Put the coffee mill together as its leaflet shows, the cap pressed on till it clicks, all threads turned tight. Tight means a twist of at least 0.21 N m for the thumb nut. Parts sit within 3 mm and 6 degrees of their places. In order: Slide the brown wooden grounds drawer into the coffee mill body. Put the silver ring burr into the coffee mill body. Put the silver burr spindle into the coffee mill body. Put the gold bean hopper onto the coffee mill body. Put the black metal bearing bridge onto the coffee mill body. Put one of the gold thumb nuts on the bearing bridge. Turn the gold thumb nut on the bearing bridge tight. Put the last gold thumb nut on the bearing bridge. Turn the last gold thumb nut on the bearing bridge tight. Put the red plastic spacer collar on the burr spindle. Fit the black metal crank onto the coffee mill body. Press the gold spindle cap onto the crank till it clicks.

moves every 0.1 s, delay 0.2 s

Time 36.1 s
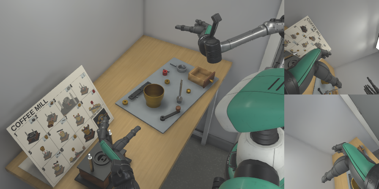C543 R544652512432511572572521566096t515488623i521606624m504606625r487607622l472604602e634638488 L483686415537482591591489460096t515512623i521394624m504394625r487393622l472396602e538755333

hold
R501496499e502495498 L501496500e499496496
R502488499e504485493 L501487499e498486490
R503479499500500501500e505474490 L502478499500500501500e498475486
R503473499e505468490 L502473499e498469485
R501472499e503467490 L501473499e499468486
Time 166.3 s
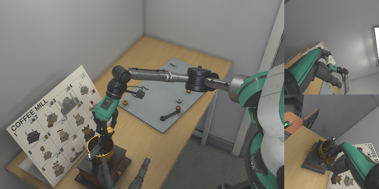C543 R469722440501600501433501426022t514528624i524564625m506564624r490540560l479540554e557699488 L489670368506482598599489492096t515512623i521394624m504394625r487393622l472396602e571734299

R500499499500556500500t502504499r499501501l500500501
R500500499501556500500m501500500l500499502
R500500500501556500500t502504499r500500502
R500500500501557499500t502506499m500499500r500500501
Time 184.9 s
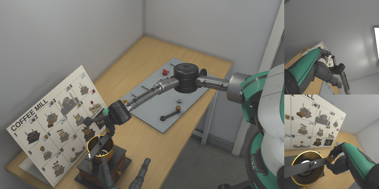C543 R471722440501600501467500594017t517531624i523566625m505559624r490543556l478542551e541686473 L489670368506482598599489492096t515512623i521394624m504394625r487393622l472396602e571734299

Rt508523491i498485495m500496498
Rt502507498i499496499m500499499
Rt500499500i499501500m500501500
Rt500499500i500501500m500501500
Rt501499500i500502500m500502500
Rt502499500i500503500m500503500
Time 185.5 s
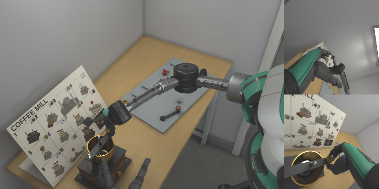C543 R471722440501600501467499594019t516529624i523567625m505559623r490543556l478542551e541686473 L489670368506482598599489492096t515512623i521394624m504394625r487393622l472396602e571734299

Rt501495500i500505500m500508501r500499502l500499501
Rt500494500i500503500m500508501r500499504l500498504
Ri501500500m501506501l500499503
R501500500t499499500m501503501r500499506l501499505
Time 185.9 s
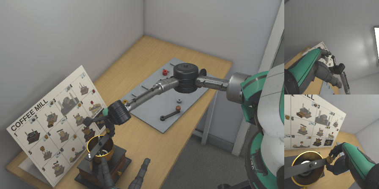C543 R470722440501600501467500594026t517526624i523570625m505563624r490543556l478542551e541686473 L489670368506482598599489492096t515512623i521394624m504394625r487393622l472396602e571734299

R500500500499496500500r500500504
R498499499499479501500r500500503l500500503
R497499499499460501500r500500502l500500502
R498499499500451501500r500500502l500500502
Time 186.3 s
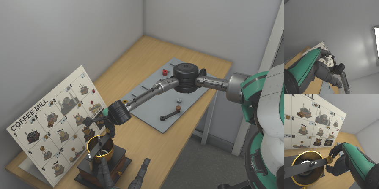C543 R470723440501600500465500594033t516522624i524571625m506570625r490541562l479540556e541686474 L489670368506482598599489492096t515512623i521394624m504394625r487393622l472396602e571734299

R500499500500449501500e529494535
R500498500500449501500r500499501
R500498500499449501500r500499501l501499501
R500499500499449501500
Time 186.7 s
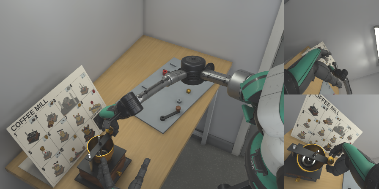C543 R469723440500600500417500556033t516523624i524570625m506570625r490541565l478540559e550685486 L489670368506482598599489492096t515512623i521394624m504394625r487393622l472396602e571734299

R500499501499449501500
R500499501500449501500
R500499500499453501500
R499499500499471501500e501498501
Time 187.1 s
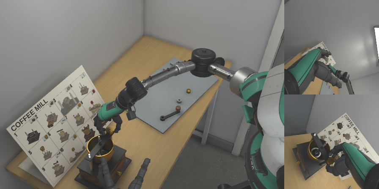C543 R470723439501600500401501486033t516523624i524570625m506570625r490540566l479539560e560684495 L489670368506482598599489492096t515512623i521394624m504394625r487393622l472396602e571734299

R499498500499489501500
hold
hold
R501500500500508500500t499499500
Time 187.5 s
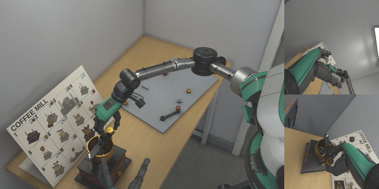C543 R469722440500600500416500445033t516523624i524570625m506570625r490540566l479539560e561683496 L488670368506482598599489492096t515512623i521394624m504394625r487393622l472396602e571734299

R501499501500517500500t500504500i500498500m500498500l500500499
R501499500500527500500t500501500i500499500m500499500l500501500
R500499500500532500500t500504500i500498500m500498500l500500499
R500499499500523500500t500499500i500501500m500501500l500500501
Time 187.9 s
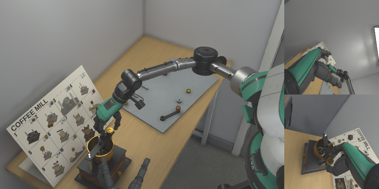C543 R470722440500600500411500455032t515523624i524570625m506570625r490540566l479539560e562683497 L489670368506482598599489492096t515512623i521394624m504394625r487393622l472396602e571734299

R500499499500510500500
Ri500501500
Rt500502500i500497500m500497500
Rt500508500i500491500m500491500l500500499
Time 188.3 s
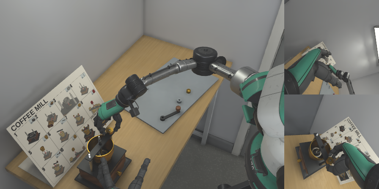C543 R470722440500600499401500485030t515525624i524570625m506569625r490540566l479539560e561683496 L489670368506482598599489492096t515512623i521394624m504394625r487393622l472396602e571734299

Rt500511500i500488500m500489500
Ri500494500m500495500
Rt500506498i499497498m500497498
Rt502519493i498492496m499491495r500500498l500501498
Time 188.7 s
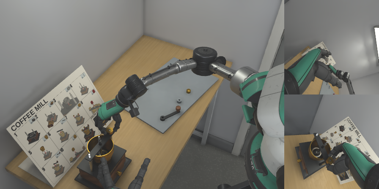C543 R470722440500600500401500485022t515528625i524564626m506564626r490540566l479539560e561683496 L489670368506482598599489492096t515512623i521394624m504394625r487393622l472396602e571734299

Rt503531487i497485494m499485492r500500497l501500497
Rt504533486i497483494m499484492r500500497l501501497
Rt503533486i497482494m500483492r500500497l501501498
Rr500500497l501501498
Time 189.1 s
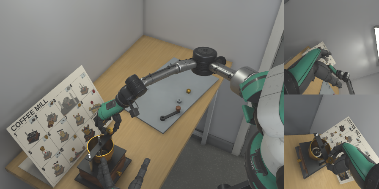C543 R470722440500600500401500485019t516529624i524564625m506563625r490540564l479539558e561683496 L489670368506482598599489492096t515512623i521394624m504394625r487393622l472396602e571734299

R500499500500501500500r500500497l500500498
R500499500500506500500r500500497l500500498
R500500500500512500500
R500500500500515500500r500501497l500501498
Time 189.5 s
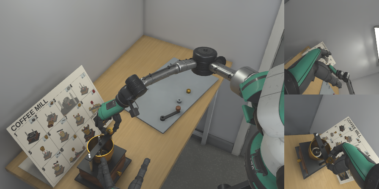C543 R470722440500600500401500486019t516530624i524563625m507563625r490540561l479540555e561683496 L489670368506482598599489492096t515512623i521394624m504394625r487393622l472396602e571734299

R500500500500515500500
R500500500500515500500t507533485l500501498
R500500501500516500500
R500500501500516500500i497485494m498482492r499501499
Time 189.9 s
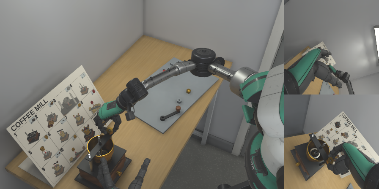C543 R470722439500600499400500504019t512530624i524562625m507564625r490541557l479541552e559683494 L489670368506482598599489492096t515512623i521394624m504394625r487393622l472396602e571734299

R500500501500515499500t511533485
R500500501501512499500
R501500502501509500500t515533486m498480491r500502499e495497496
R501499502500507500500
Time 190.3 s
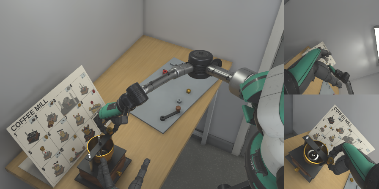C543 R469722439500600499403500526018t508530623i525561625m508565626r490542556l478541551e556684492 L489670368506482598599489492096t515512623i521394624m504394625r487393622l472396602e571734299

R500500501500498500500t517534486
hold
Rt519534485m497480490
hold
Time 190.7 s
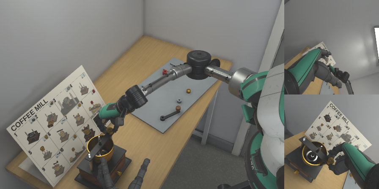C543 R469722439499600500405499532018t508530623i525560625m508564626r490543556l478541551e555683491 L488670368506482598599489492096t515512623i521394624m504394625r487393622l472396602e571734299

hold
R501500500499504499500t519535484i496485494
R501500500499508499500
R500500500500511500500
R500500500500511500500t520535484m497479490
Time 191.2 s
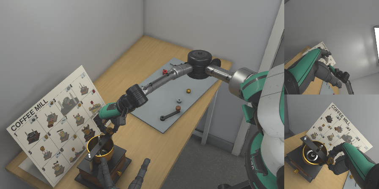C543 R469722439499600500405500530018t510530623i525561625m508565625r490543556l478541551e555683491 L489670368506482598599489492096t515512623i521394624m504394625r487393622l472396602e571734299

hold
R504499502500503499500t491515493m498483492
Rt490509496i498486495m499484493
hold
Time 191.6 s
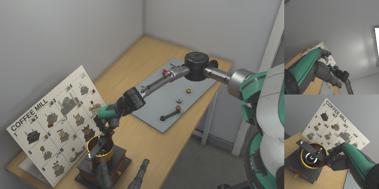C543 R468722439499600499409500542000t530552615i523557623m506560624r490543556l478541551e553684489 L488670368505482598599488492096t515512623i521394624m504394625r487393622l472396602e571734299

R503498500500500500500
Rt491510495i498485494m499483493
Rt491512495
R505498499i499485494
